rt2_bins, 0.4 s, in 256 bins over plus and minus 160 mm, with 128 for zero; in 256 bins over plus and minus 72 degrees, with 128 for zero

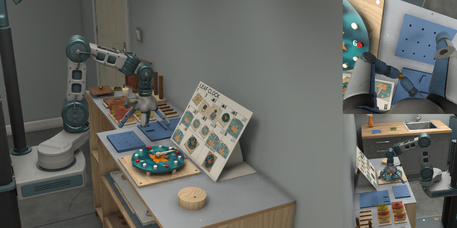R 467 60 74, 0 1 -100, 49 87 1, 10, tips 0 -14 127, 114 0 146, 0 15 127, -113 0 147. Base. Camera -140 -1639 871, 37 85 -38, 92 -39 0

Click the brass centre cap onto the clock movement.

0 120 65 128 128 127 119 242 128 128 128 128 128 128 128 128 128 128 128 128 128 128 128
